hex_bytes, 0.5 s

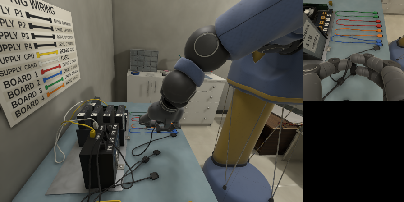R 47 306 451, -9 81 58, 99 3 10, 2, tips 0 -16 158, 15 3 159, -15 16 161. Base. Camera 1231, 3 41 91, 100 -7 0

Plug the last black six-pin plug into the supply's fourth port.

8066D46CBAA39F54F8FFF800800800800800800800800800800800800
